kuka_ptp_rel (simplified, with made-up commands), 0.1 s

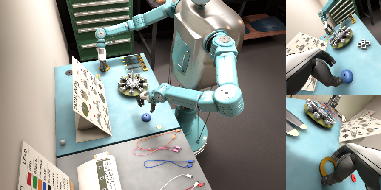R joints 53 33 -41 55 86 -73 -75, 551 -265 14, 0 1 -100, 25 97 1, 64, tips 15 2 125, 21 81 125, 4 80 125. L joints 93 70 -113 123 79 -32 -7, 391 224 93, 0 0 -100, -51 86 0, 51, tips 15 -14 125, 21 -80 126, 5 -80 125. Torso joints 336. Base. Camera 627 931 962, -20 -66 -72, -96 27 2

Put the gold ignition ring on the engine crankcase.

R: PTP_REL {A1 0.14, A2 0.63, A3 0.12, A4 1.57, A5 -0.02, A6 -0.55, A7 1.24}
R: GRIP(48.5)
R: SET_index({index_x 0.0, index_y -1.5, index_z -0.4})
R: SET_middle({middle_x 0.0, middle_y -1.7, middle_z -0.5})
L: PTP_REL {A1 0.00, A2 0.07, A3 -0.01, A4 0.08, A5 -0.06, A6 0.00, A7 0.02}
L: GRIP(50.8)
